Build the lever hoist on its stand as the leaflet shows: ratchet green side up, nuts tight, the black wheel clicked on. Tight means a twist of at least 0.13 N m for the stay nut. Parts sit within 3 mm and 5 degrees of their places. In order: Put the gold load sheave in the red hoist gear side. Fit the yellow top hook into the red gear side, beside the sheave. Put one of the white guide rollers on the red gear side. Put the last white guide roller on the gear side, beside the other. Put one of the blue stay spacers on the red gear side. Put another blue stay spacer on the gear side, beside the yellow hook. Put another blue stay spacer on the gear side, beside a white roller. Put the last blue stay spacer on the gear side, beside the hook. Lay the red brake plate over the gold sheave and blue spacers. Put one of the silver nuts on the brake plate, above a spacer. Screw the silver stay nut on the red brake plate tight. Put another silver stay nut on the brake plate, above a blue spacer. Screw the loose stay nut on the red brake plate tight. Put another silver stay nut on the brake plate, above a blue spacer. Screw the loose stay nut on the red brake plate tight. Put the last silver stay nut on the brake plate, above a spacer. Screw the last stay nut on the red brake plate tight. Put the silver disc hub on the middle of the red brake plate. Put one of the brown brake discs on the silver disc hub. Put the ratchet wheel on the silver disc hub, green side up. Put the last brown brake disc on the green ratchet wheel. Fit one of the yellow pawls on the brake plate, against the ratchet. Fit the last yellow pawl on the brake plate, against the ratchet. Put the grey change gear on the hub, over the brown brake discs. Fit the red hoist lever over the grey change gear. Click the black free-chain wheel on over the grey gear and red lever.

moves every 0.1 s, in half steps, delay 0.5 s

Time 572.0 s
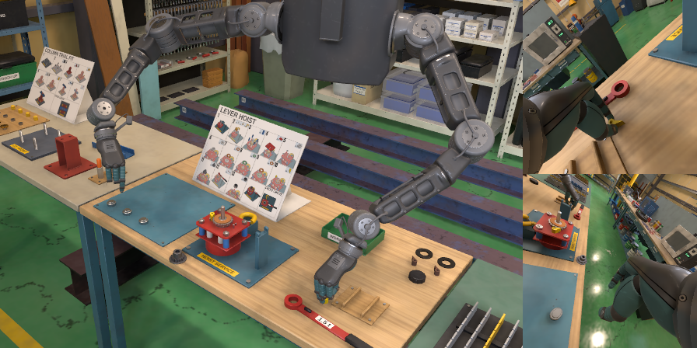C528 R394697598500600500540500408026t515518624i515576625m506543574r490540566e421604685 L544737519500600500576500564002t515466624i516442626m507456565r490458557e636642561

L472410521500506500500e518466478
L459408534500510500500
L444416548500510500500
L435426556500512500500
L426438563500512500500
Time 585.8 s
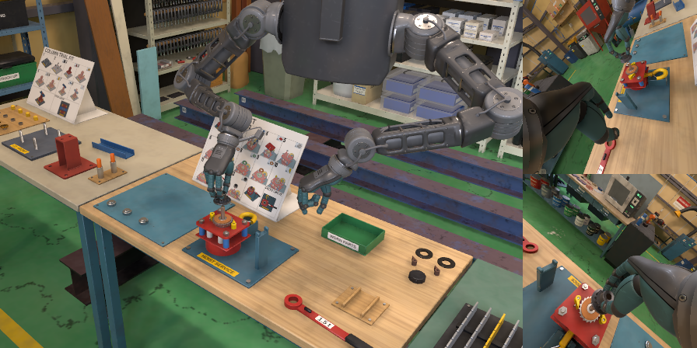C528 R472694580500600500450500414017t515529624i524561625m507561625r490543555e443644683 L534686547500600499600500503012t516472624i515434626m506456574r490460566e646617548

hold
R498504500502500502500
R498508500
R498510500502500502500
R498508500500500502500
R500508500
R500510500
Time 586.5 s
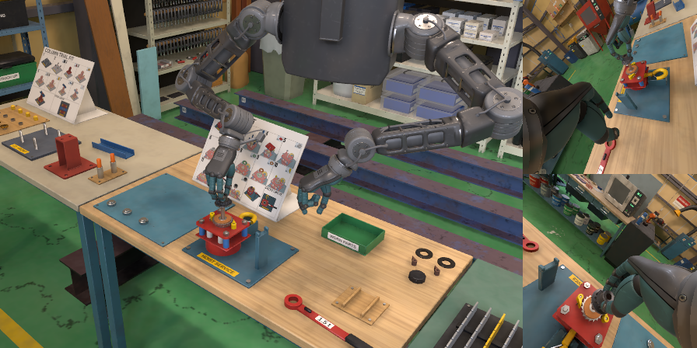C528 R472696580500600500449500414017t515529624i524561625m507561625r490543555e443645683 L534686547500600499600500503012t516472624i515434626m506456574r490460566e646617548

R500512500
R500512500
R500510500
R500510500
R500510500
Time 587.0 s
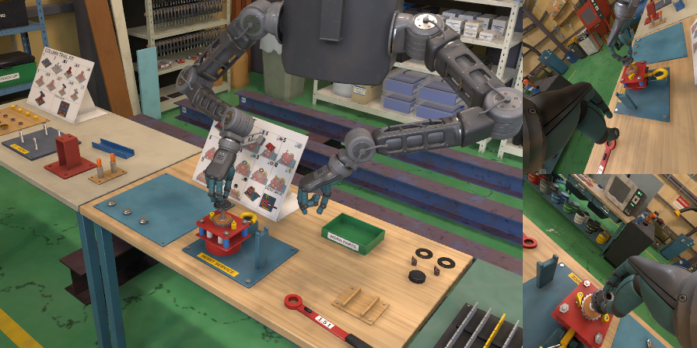C528 R472698580498600501449500414017t515529624i524561625m507561625r490543555e444646683 L534686547500600499600500503012t516472624i515434626m506456574r490460566e646617548

R500510500
R500510500
R500510500
R500510500
R500510500
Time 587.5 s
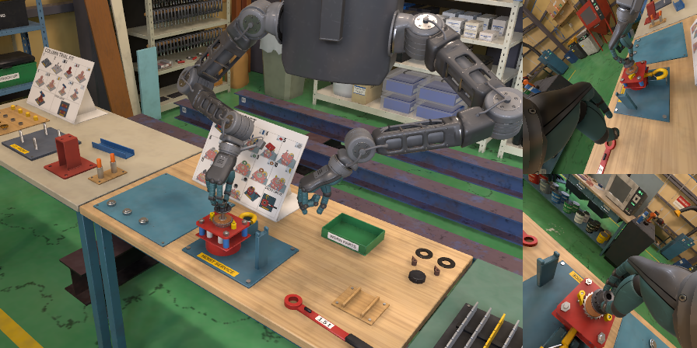C528 R472701580499600501449500414017t515529624i524561625m507561625r490543555e445646683 L534686547500600499600500503012t516472624i515434626m506456574r490460566e646617548

R500510500
R500510500
R500510500
R500510500
R500510500
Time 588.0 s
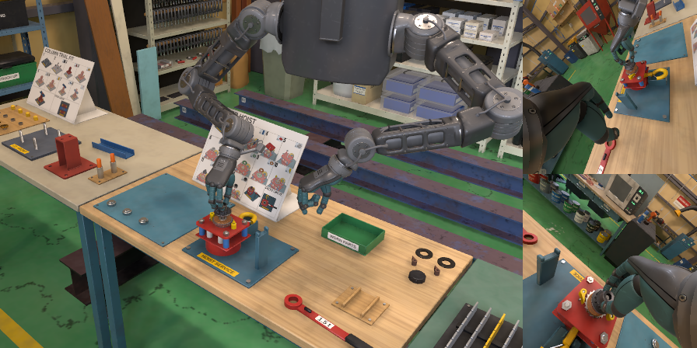C528 R472704580499600501449500414017t515529624i524561625m507561625r490543555e446647683 L534686547500600499600500503012t516472624i515434626m506456574r490460566e646617548

R500510500
R500510500
R500508500
hold
R500504500
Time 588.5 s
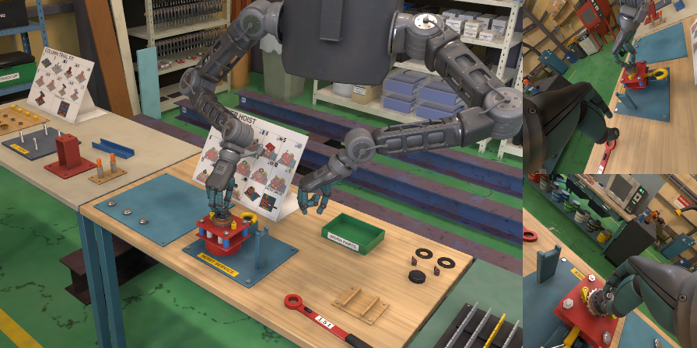C528 R472707580499600501449500414017t515529624i524561625m507561625r490543555e446647683 L534686547500600499600500503012t516472624i515434626m506456574r490460566e646617548

hold
R500498500
hold
R500500500
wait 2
Rt502519494i499493498m499491496
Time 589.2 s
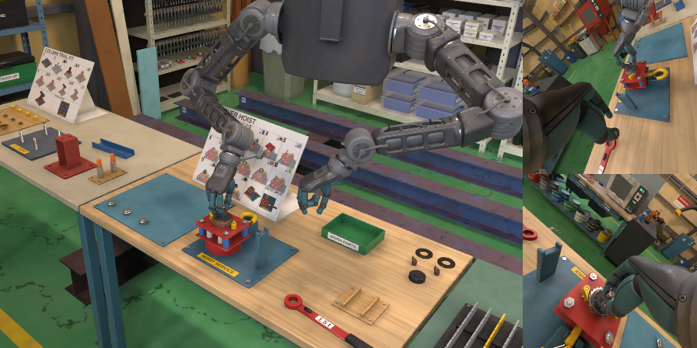C528 R472708580498600501449500414017t515529624i524560625m507561625r490543555e447648684 L534686547500600499600500503012t516472624i515434626m506456574r490460566e646617548

Rt501509498i499497499m500496498
Rt500499500i500501500m500501500
Rt500497500i500503500m500502500
Rt500496500i500504500m500504500
Rt500494500i500508500m500509500r500499503
Rt500496500r500497506
Rt500499500m500504500r500497507
Rr500499506
Rr500500504
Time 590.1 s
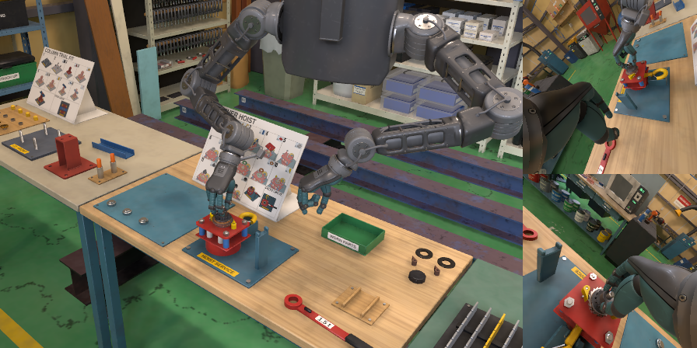C528 R472708580499600501449500414021t515527625i524562625m507563625r490543555e447648684 L534686547500600499600500503012t516472624i515434626m506456574r490460566e646617548

Rr500500503
hold
hold
hold
Lt499506502i500493502m499500506
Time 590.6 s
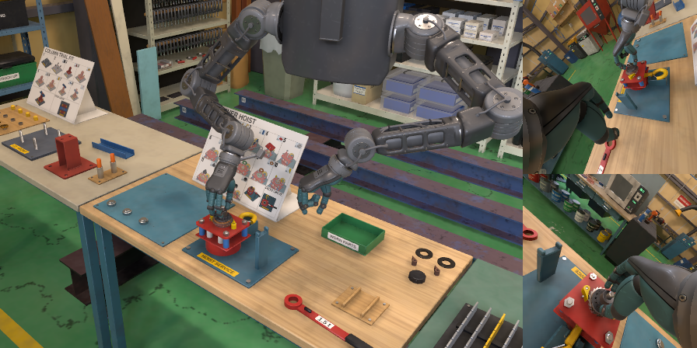C528 R472708580499600501449500414033t515522624i524570625m507571625r490540563e447648684 L534686547500600499600500503012t516472624i515434626m506456574r490460566e646617548

Lt499519502i501481502m499496524
Lt500531500i504472500m499466545
Lt500532497i506472497m497443541
Li506481497m500446523
Li505489498m503472504
Lm503488500
hold
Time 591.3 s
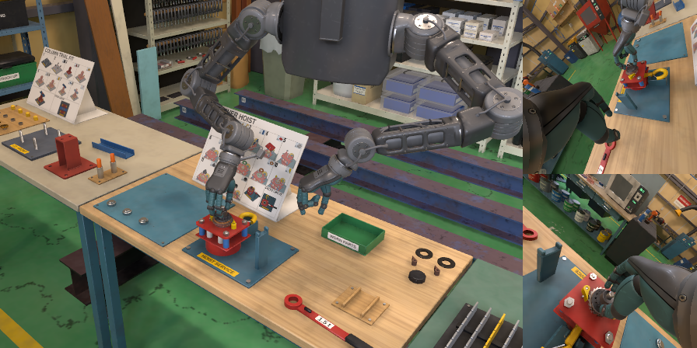C528 R472708580499600501449500414033t515523625i524570625m507571625r490540566e447648684 L534686547500600499600500503024t515480626i515425628m506457584r490460566e646617548

Lm500497500
hold
hold
R500474500t500488500i500512501m500512500 L508506479500496500500t500484502i500512501m500512500
R504450496t500487500i500514501m500513500 L516514458500492500500
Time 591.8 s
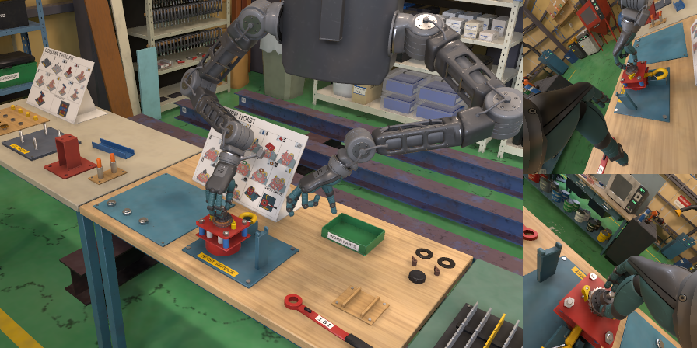C528 R472708580499600501449500414033t515523625i524570625m507571625r490540566e447648684 L534686547500600499600500503096t515511623i523395625m506397625r490460566e646617548

R519438472500498500500 L524522435500488500500t500487501i500510500m500511500
R541448446 L527526425500484500500t500492499i500508499m500512500
R561466422500496500500 L530530415500478500500t500492499i500509499m500512500
R570484411500494500500 L534532410500474500500t500489500i500510500m500512500
R572498409500494500500e555542400 L532536411500472500500t500489500i500512500m500512500
R571506407498494500500e555532400 L534538410500472500500t500497500i500502500m500501500
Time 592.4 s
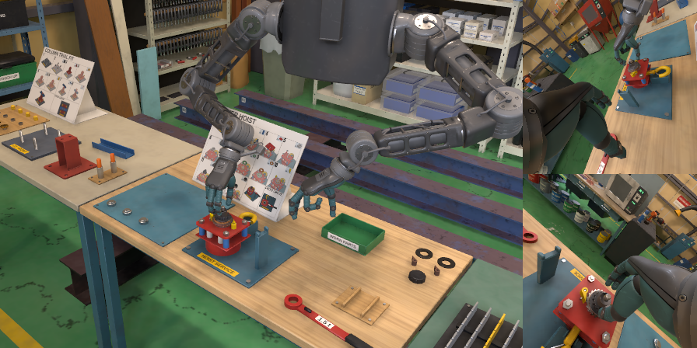C528 R472704580499600501449500414051t515514625i524580626m507581626r490540566e446647683 L535687543500600499600500505080t515500625i524406626m506403625r490460566e647617549

R571514407498494500500e555522406 L530540411498470500500t500499500i500503500m500504500
R572520409500492498500e558516410 L532542413498468500500t500498500i500503500m500503500
R570528411500492498500e558510414 L530546415498468500500i500503500
R568534411498494500500e559504420 L530548417500470500500t500497500i500503500
R568542415498494500500 L528552419500472500500t500496499m500503499
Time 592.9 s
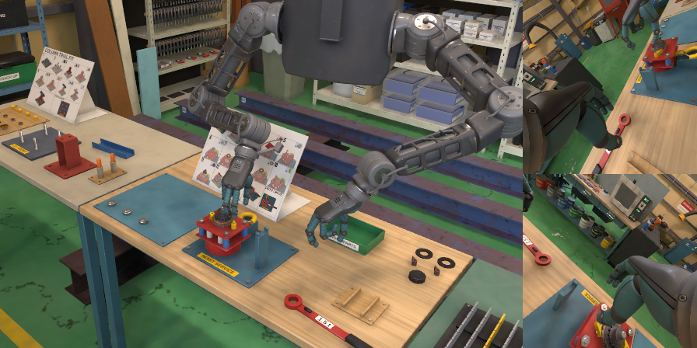C528 R486696562499600501452500412059t515510625i524584626m507584625r490540566e456658664 L543695523500600500597500524048t515485625i524421626m506421626r490460566e649617550

R564550418498494498500 L529554423500472500500t501500500i500501500m500501500
R557562426498494498500 L526558431498474500500t501500500
R550570435498494498500 L520558440498478500500t500501500m500499500
R539574450 L518558452498482498500
R527572463498496500500 L513554463498486498500
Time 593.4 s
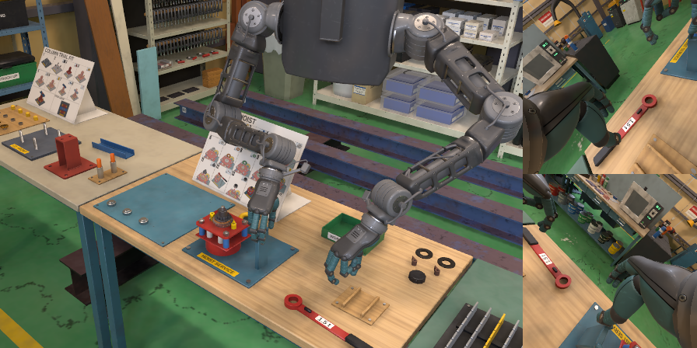C528 R504702539499600501457500409059t515510625i524584626m507584625r490540566e471661641 L551706501500600500587500549041t515481625i524425625m506426626r490460566e646621550

R516566478e519486468 L508548477498490500500
R507558489e501484472 L505542487500494500500
R502544496500500498500e494486480 L501532494500496500500
R500530500e497492488 L500522496
hold
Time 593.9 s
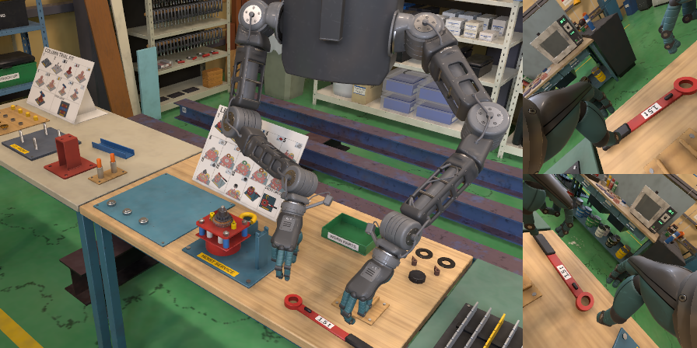C528 R519717521500600500462500407059t515510625i524584626m507584625r490540566e487659625 L557720485500600500575500566039t515480624i524426625m506426625r490460566e637628550

R500504500 L500504500
hold
hold
hold
L502500500500498500500
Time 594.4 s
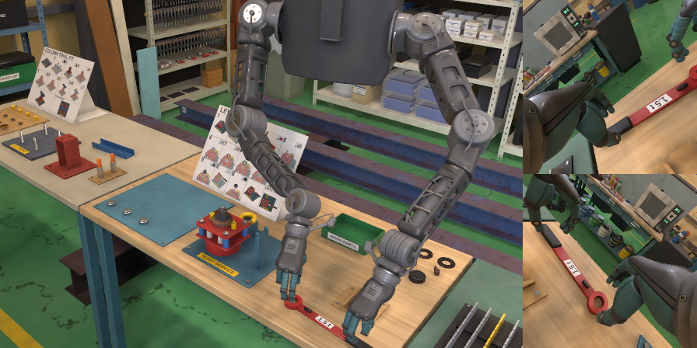C528 R521730518500600500463500407059t515510625i524584626m507584625r490540566e489655619 L558730481500600500572500570039t515480624i524426625m506426625r490460566e630632550

R500504500 L502504498
R500510500e495494492 L502508498
R502512500500498500500e493492489 L500512500
R500510498e493490489 L502512500
R502510500e497492490 L502512500
R502510500e497492490 L502512498500498500500
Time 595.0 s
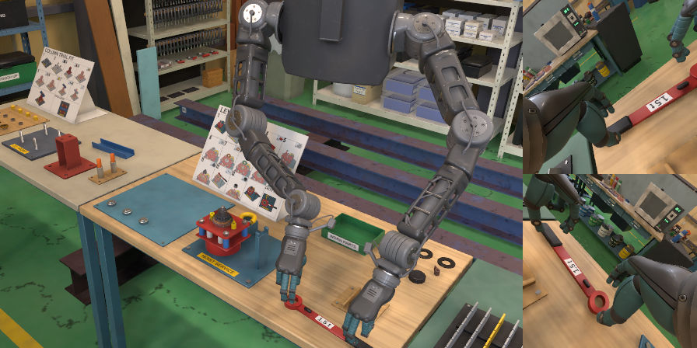C528 R521731518500600500463500407059t515510625i524584626m507584625r490540566e489655619 L558730481500600500571500570039t515480624i524426625m506426625r490460566e630633551

R502510500e499494490 L500512498
R502512500e499494492 L500512498
R500512500e499494490 L502510500
R502512500e499494490 L500510500
R500512500e501492492 L500510500
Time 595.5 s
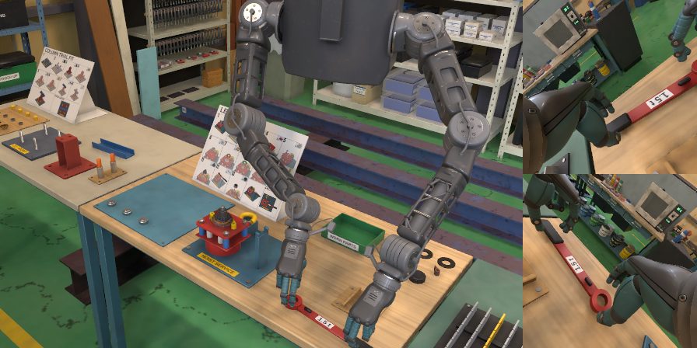C528 R521733518500600500464500407059t515510625i524584626m507584625r490540566e488654617 L559733481500600500571500570039t515480624i524426625m506426625r490460566e628634551

R500512500e501492492 L498510500
R500508500e499492492 L500508500
R500508500e497494492 L502506500
R500506500e497494492 L500506500
R500506500e499494492 L500506500
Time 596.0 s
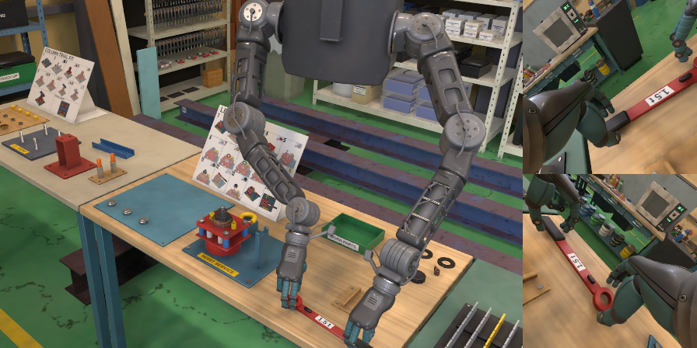C528 R522737518500600500464500407059t515510625i524584626m507584625r490540566e488652614 L559736480500600500570500571039t515480624i524426625m506426625r490460566e626635551

R500506500e499492492 L500508500
R500506500e499494492 L500510502
R500498500e500502502 L500500502
hold
Li500497500
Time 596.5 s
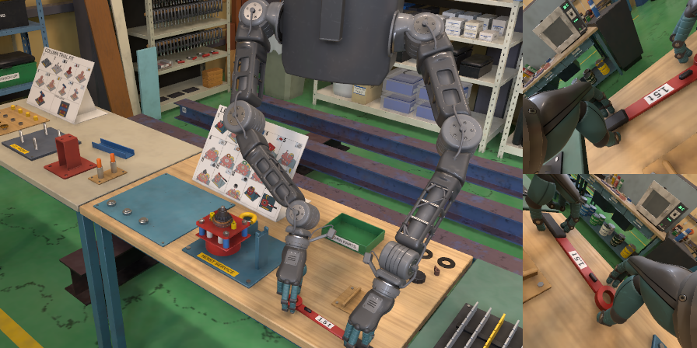C528 R522738518500600500464500407059t515510625i524584626m507584625r490540566e488650612 L559738480500600500570500571039t515480624i523427625m506426625r490460566e624636552

Li500499500
hold
hold
R500502500t500506500i500496500m500495500 Lt500495500i500504500m500504500
Re497496494 L500504500
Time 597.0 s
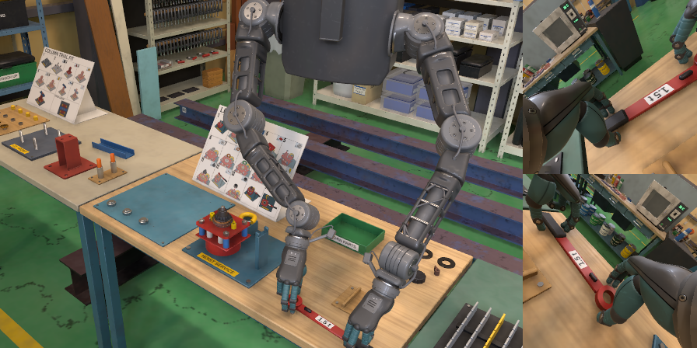C528 R522739518500600500464500407059t515510625i524584626m507584625r490540566e488650611 L559738480500600500570500571039t515481624i523427625m506426625r490460566e624636552

R500502502t500505500i500496500m500495500 Li500505500m500505500
Rt500504500i500495500m500495500 L502504502t500497500i500505500m500504500
Rt500504500i500494500m500495500 Lt500497500i500505500m500504500
Rt500504500i500494500m500495500 Lt500502500i500505500m500504500
Rt500499500i500493500m500499500 Li500506500m500504500
Rt500503499i500497499m500498499 Li500506500m500505500
Rt501512498i499495498m500495498r500501498 Li500506500m500499500
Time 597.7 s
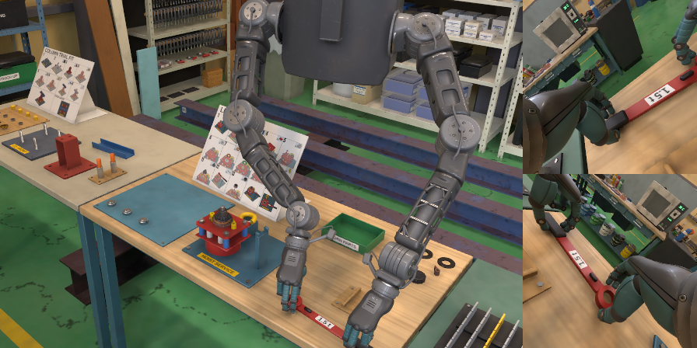C528 R522739518500600500464500407050t515515625i524580626m507579625r490540566e488649611 L559738480500600500570500571031t515476624i524429625m506430625r490460566e623636552

Rt501521496i499492498m499492498r500500497 Li500507500m500499500
Rt501522496i499490498m499491498r500500497 Li500505499
Rm500490498r500500497 Lt500492499i499505498m500505499r500500499
R500500502i499489498m500490497r500500497 Lt501484497i498508497m500508497r500500497
Rr500500497 Lt502479495i498510496m500510496
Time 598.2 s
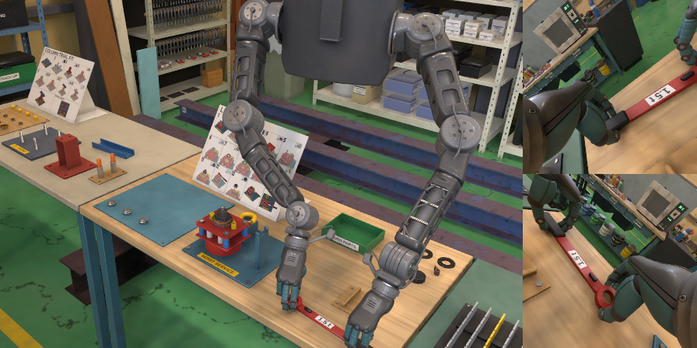C528 R521739518500600500464500407044t515516625i524573626m507575625r490540566e488649611 L559738480499600500570501571026t515477624i524435626m506436625r490460566e624636552

Rr500501497 Li498511496r500500497
Lt502480495i498512496m499509497r500500497
Rr500501498
R500490502 L502494504r500500497
R500474502r500501498 L502478504
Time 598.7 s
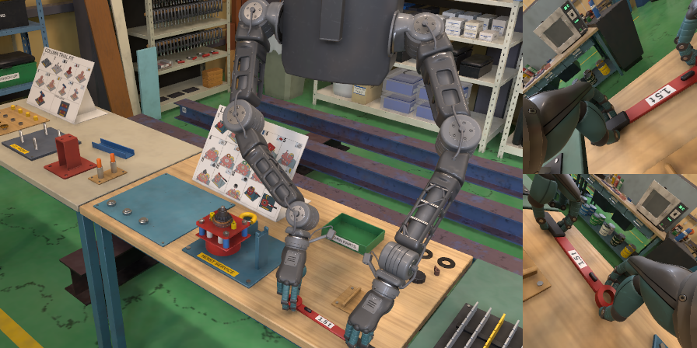C528 R522739518500600500464500407040t515519624i524574625m506574625r490540561e488649611 L559738480499600500570500571023t515476624i524438626m506438625r490460565e624636552

R498452502 L500454502r500499497
R494432503 L494428501
R489420511e441490512 L491416509
R484416522500498500500e433488514 L486414521500498500500t501480494r500499499
R477420530 L479420532
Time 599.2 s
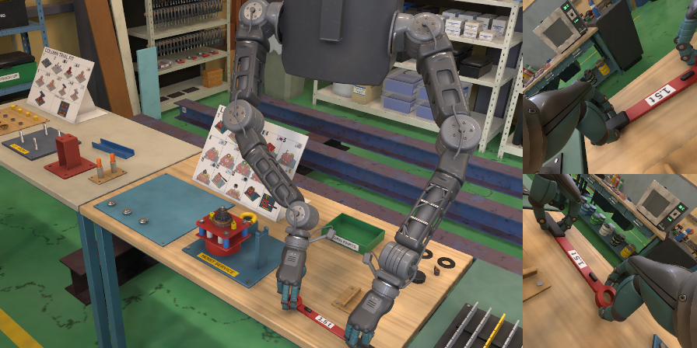C528 R522739518500600500464500407040t515519624i524573625m506574625r490541558e487650611 L559738480500600500570500571022t515475624i524439626m506439625r490460560e624636552

R471426537 L472424539500498500500
R466434543502498500500 L468432545500498500500r500499499
R462440548 L465438550
R457446552500496500500 L461446556502498500500
R453452557e432484545 L457450558502498500500
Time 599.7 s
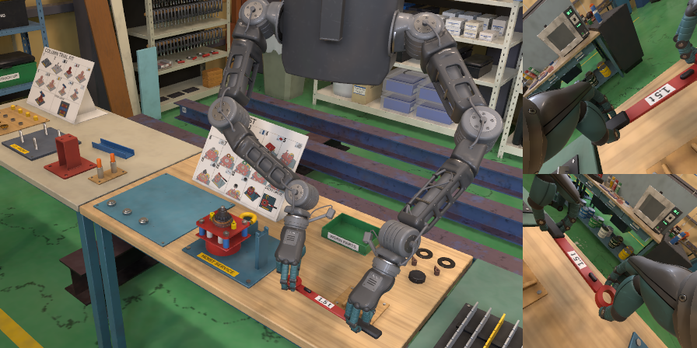C528 R520722521500600499464500407040t515519624i524573625m506574625r490542556e475648614 L557722483500600500570500571022t515476624i524439625m506439625r490458557e636630550

R452458561e432480549 L454456563500498500500
R450462563502498500500 L452462565500498500500
R450468565 L452466567500496500500
R448472565502498500500 L452470569e482508496
R448476565500498500500 L450474569
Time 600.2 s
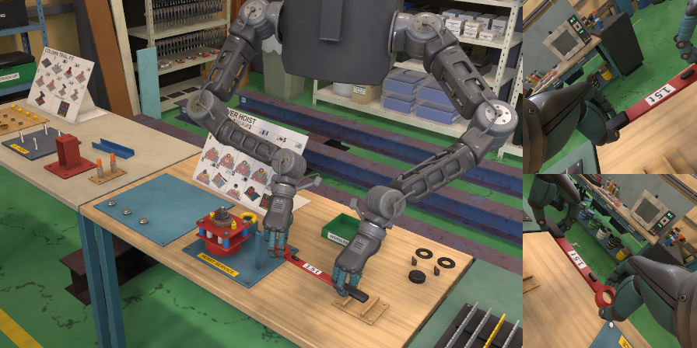C528 R511706532500600500466500406040t515519624i524573625m506574625r490542556e458646623 L549705495500600499569500572022t515475624i524439626m506439625r490457556e643627551

R448480565500496500500 L450478569502498500500
R446484567e448460567 L449484571i499511497m500509496
R446486567 L449488571500498500500
R446490567500498500500 L449490571
R446496569 L449494573500498498500
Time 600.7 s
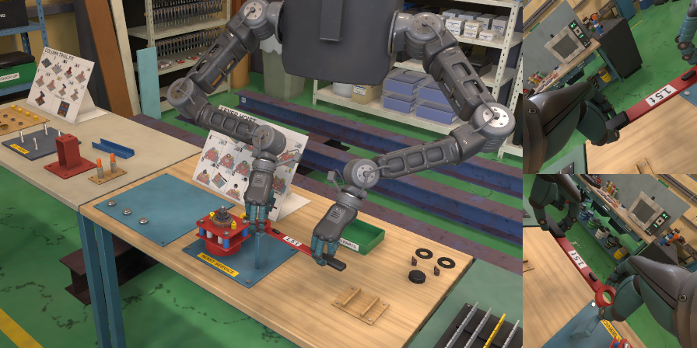C528 R499697547500600500468500405040t515519624i525573625m506574625r490542556e442641636 L537696511500600499567501574022t515475624i524439625m506439625r490457556e641628552

R446500567 L449500571e448524505
R450506563502498500500 L450506565e448524507
R457512554 L457512556e457522510
R466520543 L468520545e465522513
R479522528 L479522530e477516510
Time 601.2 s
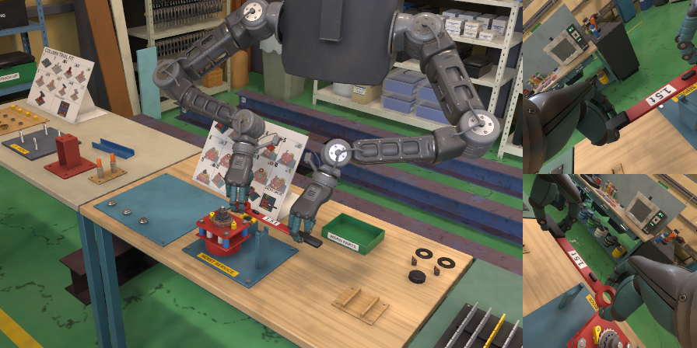C528 R485693564500600500470500405040t515518624i524573625m506574625r490542556e430632654 L525692529500600499566501575022t515476624i525439626m506439625r490457556e633634552

R489522513 L489522513500500500500e489512507
R496516502 L496516504e496506504
hold
hold
L500498498
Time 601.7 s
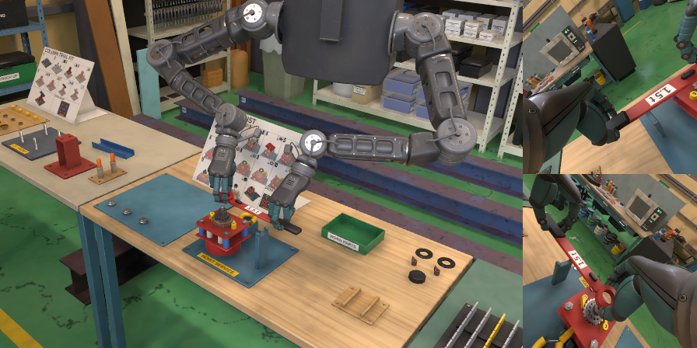C528 R473695579500600500471500404040t515518624i524573625m506574625r490542556e423621669 L513694544500600500565500576022t515476624i525439626m507439625r490457556e621640554

hold
hold
hold
R500500498
R500500496
hold
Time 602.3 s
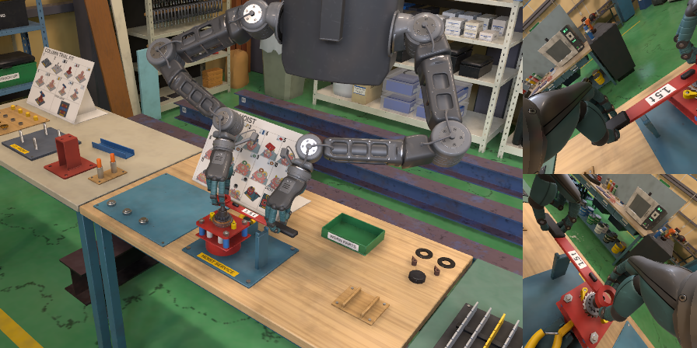C528 R472698581500600500471500404040t515518624i524573625m506574625r490542556e423620671 L512698546500600500565500576022t515476624i525439626m507439625r490457556e619642556

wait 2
R500498500498500500500 L500498500500500500500
R498502500496500496500 L498496500498500498500
R498508500493500495500t503521495i498489498r500501500 L496494502495500494500
R494512501493500495500 L494492503493500493500
R496510500493500495500 L494492503493500493500t502479494i497510496m499510495
R496510500493500493500 L494494503493500495500
R496510500493500493500 L494494503493500495500
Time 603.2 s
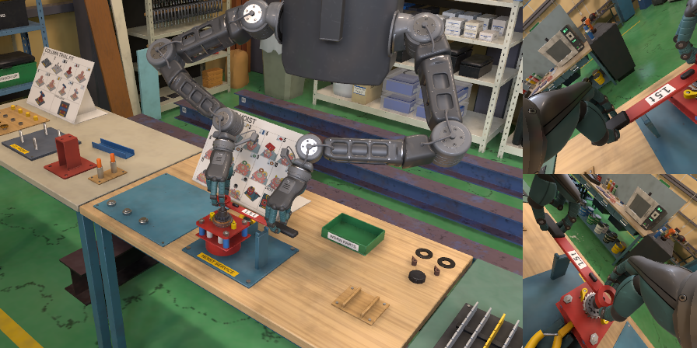C528 R472698580500600500471500404040t515518624i524573625m506574625r490542556e423621671 L512698546500600500565500576022t515476624i525439626m506439625r490457556e619642556

R496512500493500493500 L496494502493500493500
R498512500493500495500 L494494501493502493500
R498510500496500496500 L496498500
R500508498 L498504500
R502506498 L502504500
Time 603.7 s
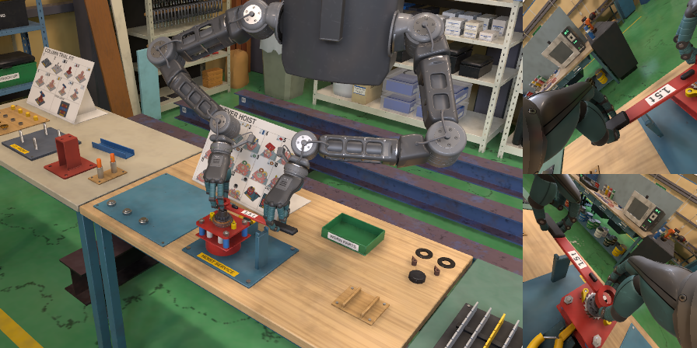C528 R471701580505600495471497404040t515518624i524573625m506574625r490543556e423620673 L511697546505600495565501576021t515476624i524439626m506439625r490457556e616642555

R504504498 L502504498
R504500496 L504502496
R506500495500500502500 L504504496500500502500
R504502496502500504500 L504506498502500504500
R504502498 L504508498
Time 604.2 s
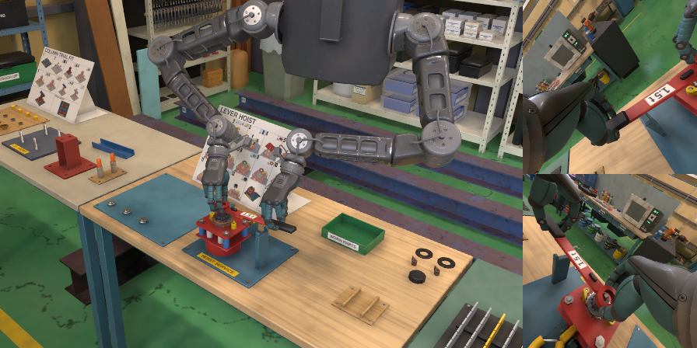C528 R471704580509599491471494404040t515518624i524573625m506574625r490543556e423620675 L511697546509599491565501576021t515475624i523439626m506439625r490457556e613642555

R502504498504500504500 L502510498504500504500
R502504500504500504500 L502510498504500504500
R502506500504500504500 L502512498502498504500
R502506500502502504500 L502512500502498504500
R502508500502500504500 L502512500502500504500
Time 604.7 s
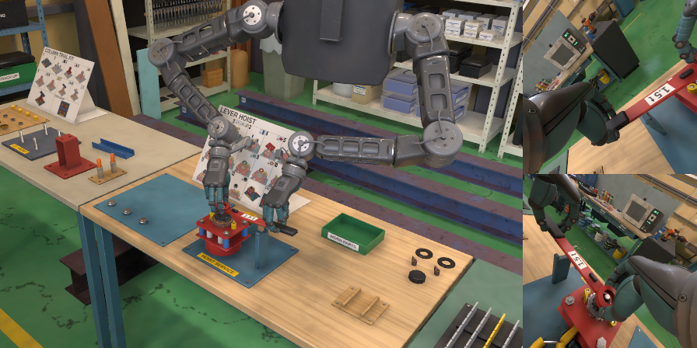C528 R472704580508599491472494404040t515518624i524573625m506574625r490543556e424621674 L512698546508599491565501576021t515475624i523439626m506439625r490457556e615642556

R502498500498500498500 L500492500500500500500
L498488500498500498500i499509497
hold
R500500498500500500500
hold
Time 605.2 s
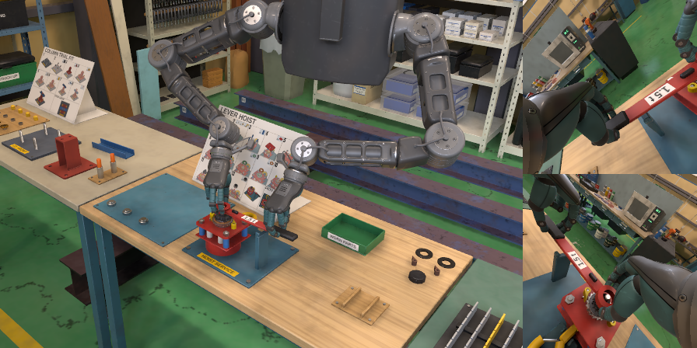C528 R472705579505600494471496404040t515518624i524573625m506574625r490543556e424622672 L512701545505600494565501576021t515475624i523439626m506439625r490457556e616643557

hold
R500498498 L500496500
R500494498 L500492500
L498488500498500498500
R498496500498500498500 L496488502
